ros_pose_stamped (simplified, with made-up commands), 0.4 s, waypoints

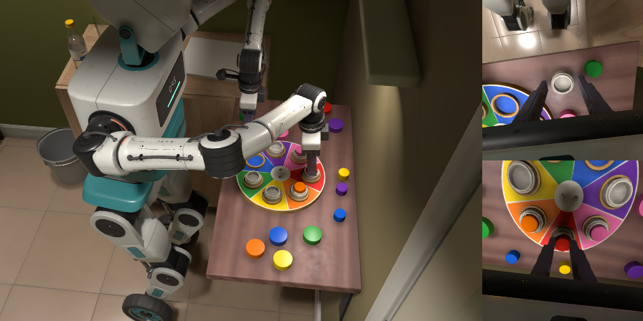R 533 8 62, 13 2 -99, -11 99 0, 30. L 320 150 28, 0 0 -100, -12 99 0, 63. Base. Camera 527 -854 1094, -14 62 -77, 97 22 0
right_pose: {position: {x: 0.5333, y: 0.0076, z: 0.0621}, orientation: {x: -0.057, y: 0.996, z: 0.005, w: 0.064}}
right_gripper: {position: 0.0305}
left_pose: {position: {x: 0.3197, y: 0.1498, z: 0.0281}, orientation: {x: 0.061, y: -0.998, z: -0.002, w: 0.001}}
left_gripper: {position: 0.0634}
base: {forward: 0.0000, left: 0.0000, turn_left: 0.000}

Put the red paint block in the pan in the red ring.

right_pose: {position: {x: 0.5332, y: 0.0074, z: 0.0585}, orientation: {x: -0.057, y: 0.996, z: 0.005, w: 0.064}}
right_gripper: {position: 0.0226}
left_pose: {position: {x: 0.3196, y: 0.1500, z: 0.0238}, orientation: {x: 0.060, y: -0.998, z: -0.001, w: -0.007}}
base: {forward: -0.0004, left: 0.0000, turn_left: 0.000}
